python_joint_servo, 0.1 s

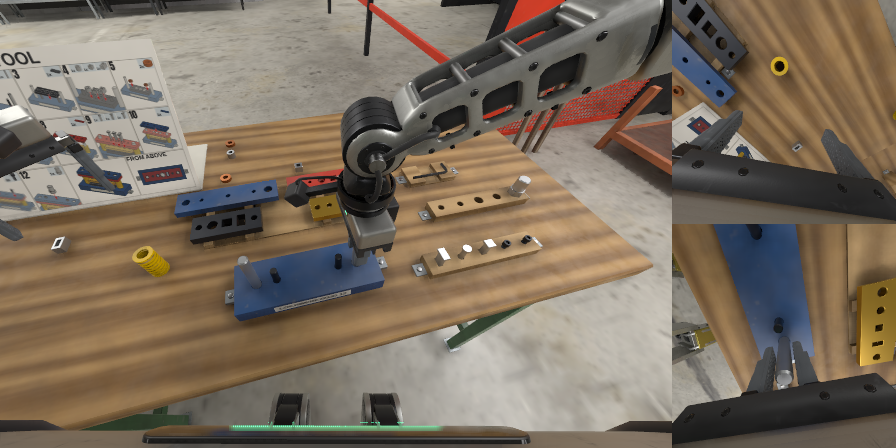R joints 111 17 -118 117 -79 63 -13, 335 -35 932, 0 0 -100, 97 24 0, 25. L joints 130 83 -123 111 -84 95 -101, 361 404 1013, 0 0 -100, -79 62 0, 110. Torso joints 417. Base. Head 0 52. Camera 115 0 1283, 62 0 -79, 0 -100 0
right.servo_j([1.946, 0.303, -2.053, 2.033, -1.387, 1.096, -0.220])
right.gripper.move(0.025)
left.servo_j([2.268, 1.457, -2.142, 1.944, -1.459, 1.655, -1.768])
left.gripper.move(0.110)
torso.move(0.417)
base.move(0.000, 0.000, 0.000)
head.move(0.001, 0.907)

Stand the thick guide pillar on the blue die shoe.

right.servo_j([1.972, 0.317, -2.026, 2.038, -1.350, 1.124, -0.234])
right.gripper.move(0.032)
left.servo_j([2.235, 1.392, -2.138, 1.963, -1.436, 1.609, -1.586])
left.gripper.move(0.106)
